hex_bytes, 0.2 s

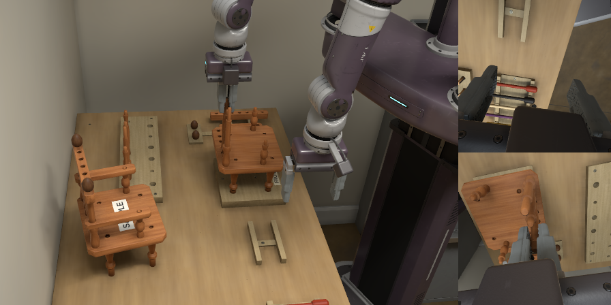R 33 669 1040, 1 100 0, -99 1 -14, 11. L 204 721 818, -1 100 0, 99 1 13, 90. Base. Camera 925, 4 61 79, 100 -6 0

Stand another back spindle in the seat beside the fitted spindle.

7ED802832800800800FEE8008008008008008000AE800800800
